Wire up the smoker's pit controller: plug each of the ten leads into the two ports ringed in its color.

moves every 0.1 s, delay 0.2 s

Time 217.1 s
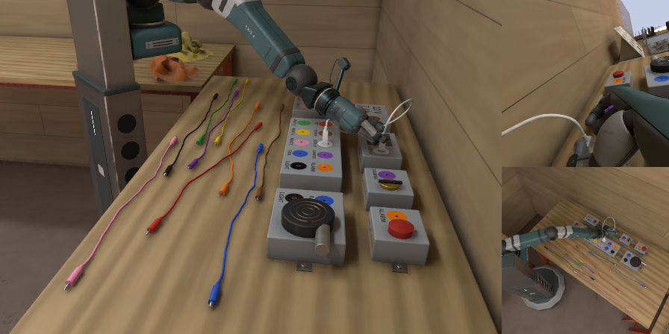C527 R573599477588546492490500400012t517527606i517566608m507543574e473535566

Ri501495500
Rt500502500i500495500
Rt500503500i500495500
Rt500503500i501495500
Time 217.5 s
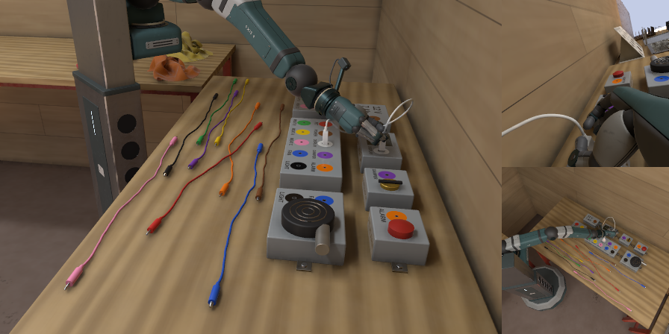C527 R573599477588546492490500400006t518531606i518560608m507543574e474535566

Rt500504500i501495500
Rt500504500i501495500
Rt500504500
Rt500498500i500495499
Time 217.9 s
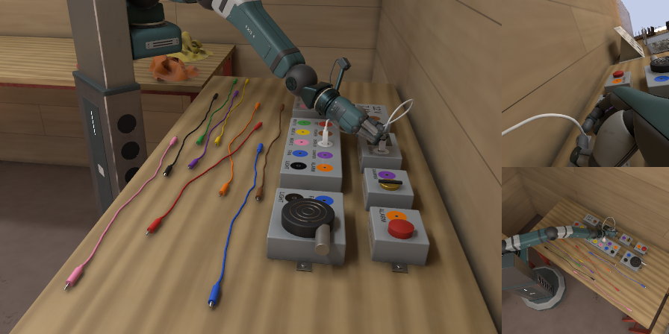C527 R573599477588546492490500400000t518534607i519554608m507543574e474535566

Rt500503498i500496498
Rt501509495i502492494m500500497
Rt502515492i503488491
Rt502515492i503487491m500500497
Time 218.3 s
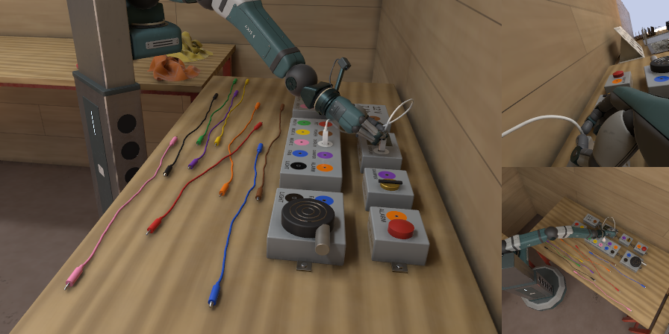C527 R573599477588546492490500400000t518534607i519551608m507543574e473535566

R501501501t501511495i502490494m500500497
R502503502t500507497i501494496m500500497
R502505503500499501500m500500497
R501508503t501509496i502492495m500500497
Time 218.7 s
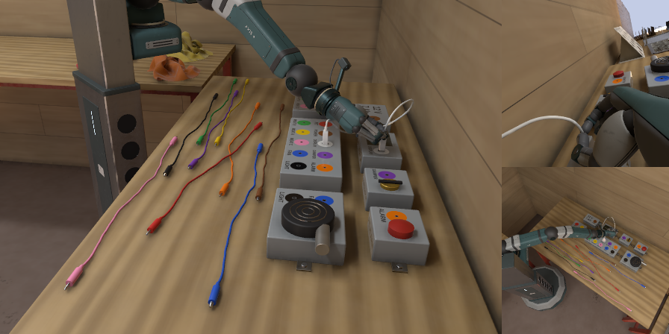C527 R573599477588546492491500400000t518536606i519551608m507543570e474535566

R500509502t501510495i502491494m500500497
R500509501t501512494i502489493m500500497
R500510501t501513493i502488492m500500497
R501510501t501514493i502487492m500501498
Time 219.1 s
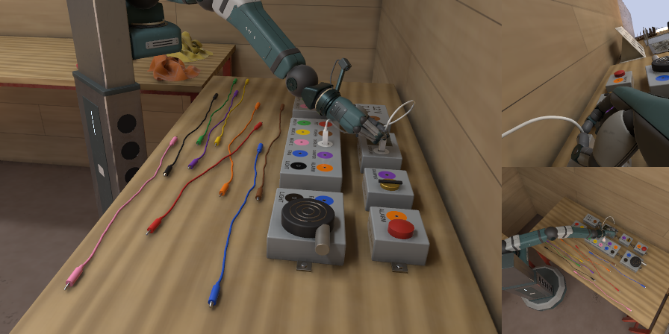C527 R573599478588547492491499400000t518536606i519551607m507543566e474536566

R501511502t501515492i502487491
R500509502m500501499
R499509502
R499510501
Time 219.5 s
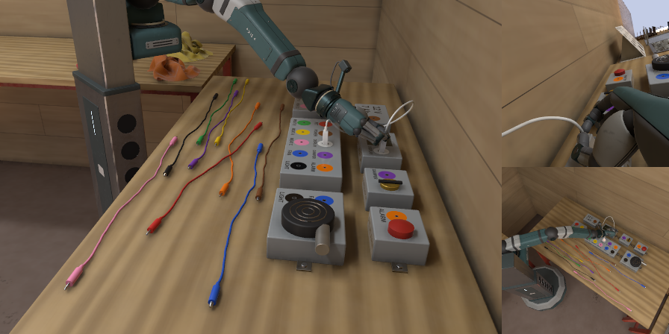C527 R573600478588547492491499400000t518537606i520551607m507544563e474537566

R500511501
hold
hold
hold
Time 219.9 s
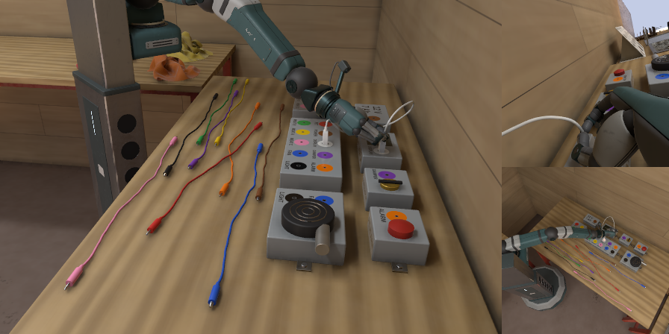C527 R573601478588546492491499400000t518537605i520551607m507545563e474537566

R500511501
hold
hold
hold
hold
hold
R499512501
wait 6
R499512500
hold
hold
hold
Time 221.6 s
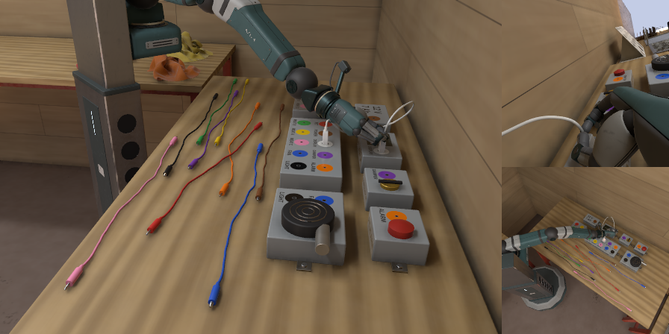C527 R573601478588546492491499400000t518537605i520551607m507545563e474538566

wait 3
R500507500
R500503500t501514493i502487492
R500502500t501508496i501494495m500500502
Rt500498500i499507499m500498507
Rt499490500i498517500m499499507
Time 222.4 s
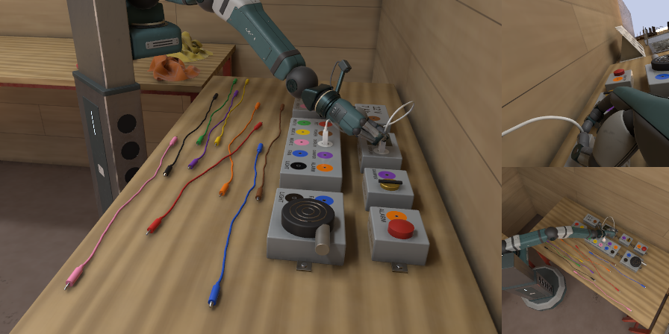C527 R573600478588547492491500400000t518536606i520551607m507545563e474537566

Rt499490501i497517501m499500506
Rt499490501i498512501m500500502
Ri499504500m500500504
Rt500498500
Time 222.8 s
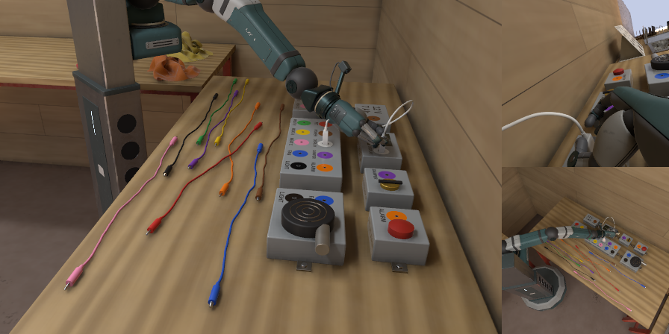C527 R573601477588547492491500400013t518528606i517567607m506544571e474537566

hold
Rt500501500
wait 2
R494495501500501500500
R488490502
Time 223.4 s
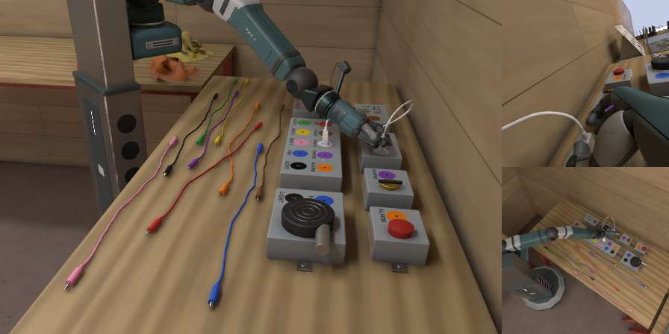C527 R573601478588547492491500400017t517525606i517569607m506543574e474537566

R482482503500502500500
R477477506
R470476516500502500500t500504499i501497499m500500499
R464479529t500501500i500500501m500500501
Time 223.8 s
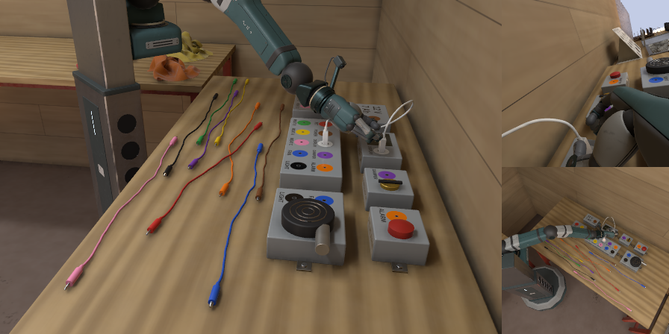C527 R569597478588547491490500401016t517525606i517569607m506543574e472528566

R458482540t500505499i501495499m500500499
R456485545499499503500t500499500i500500501m500500501
R466487540495495510500t500504499i500495498m500500499
R479488531491491518500t500499501i500501501m500500501
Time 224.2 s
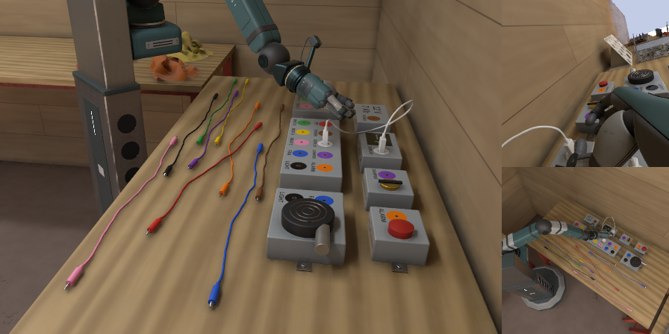C527 R553588488588547489488500401013t517527606i517567607m506543574e466505570

R493491521488487523500t500499501
R502494513487485525500
R505494509487484525500
R506494508487484524500
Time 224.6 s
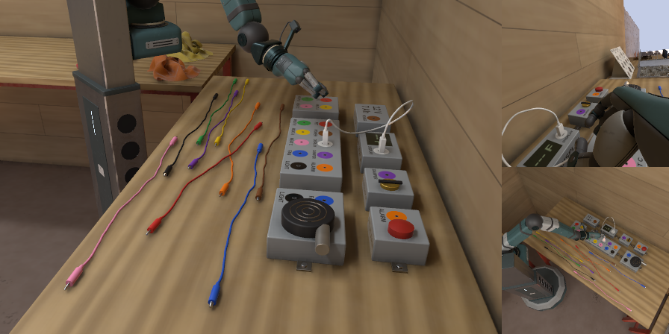C527 R542584502577564491500486401012t517528606i518566608m506543574e460490577

R505493508486483524500
R505494508487482524500
R505494508487482523500
R505494509487481522500
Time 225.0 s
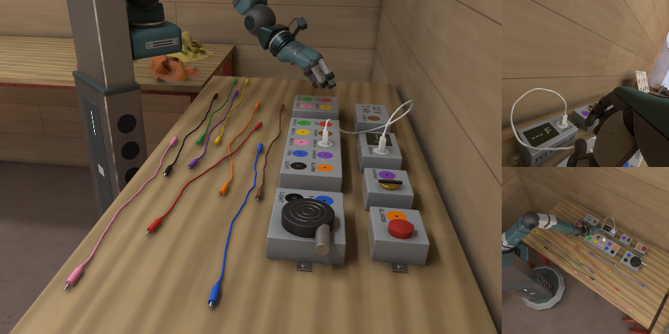C527 R543582505552585491531472409013t517527606i518567608m506543574e459486580

R505494509487480522500
R506494509488480521500
R506493509488479520500
R506493510488479520500
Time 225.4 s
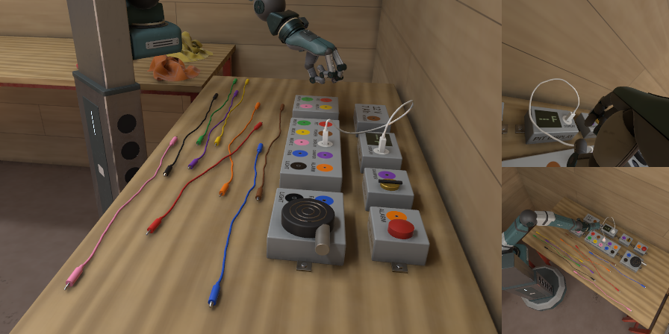C527 R544580508525596484563472428013t517527606i518567608m506543574e460484583

R505494510488479519500
R504495509489480518500
R504496508491482515500
R504496507493485513500
